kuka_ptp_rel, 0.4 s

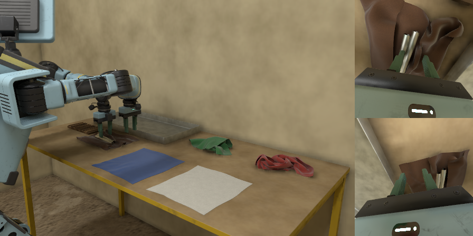R joints 122 14 -111 63 103 -75 -43, 619 -108 870, 0 0 -100, -100 0 0, 43. L joints 121 7 -115 71 103 -68 -30, 565 30 829, 0 -1 -100, 100 1 0, 48. Torso joints 405. Base. Camera -471 -1357 1366, 73 63 -26, 65 -76 1

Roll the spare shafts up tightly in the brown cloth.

L: PTP_REL {A1 0.89, A2 0.92, A3 0.17, A4 3.00, A5 -0.44, A6 -0.02, A7 1.98}
